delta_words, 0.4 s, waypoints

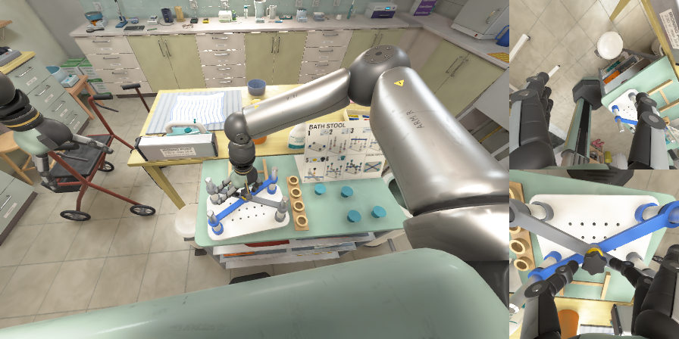R -34 590 332, 0 100 0, -96 0 -29, 47, tips 0 -33 144, 23 102 130, 0 31 147, -23 102 129. L -496 399 312, 0 100 -1, 64 1 77, 126, tips 0 76 145, 23 -74 147, 0 -74 147, -23 -74 147. Base. Camera 764, 0 80 59, 100 0 0

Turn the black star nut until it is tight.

R right 0 ccw 52 close 1t500500500i500499501m500501500r500499501 L right 1 B500500500
